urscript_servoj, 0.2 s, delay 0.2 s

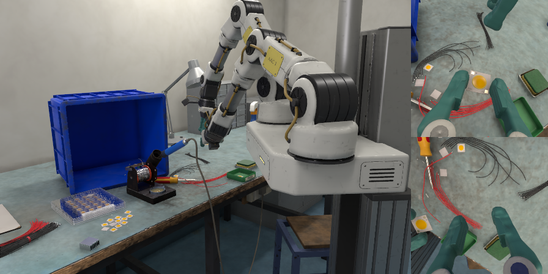R joints 65 30 3 111 13 37 -82, 278 -517 181, 17 3 -98, 17 -99 0, 30. L joints -77 60 -12 87 -25 -29 27, 261 -411 150, 16 -85 -50, -98 -18 0, 26. Torso joints 686. Camera 313 835 465, -3 -97 -23, -100 4 -2
servoj([1.1287, 0.5169, 0.0579, 1.9389, 0.2333, 0.6439, -1.4347]) # right
rq_move(148) # right
servoj([-1.3468, 1.0418, -0.2084, 1.5098, -0.4438, -0.5148, 0.4754]) # left
rq_move(163) # left
set_torso([0.686])

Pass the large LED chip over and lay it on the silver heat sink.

servoj([1.1368, 0.5587, 0.0473, 1.8374, 0.2222, 0.7023, -1.4355]) # right
servoj([-1.3715, 0.6830, -0.2367, 1.9171, -0.4443, -0.4468, 0.4585]) # left
rq_move(177) # left
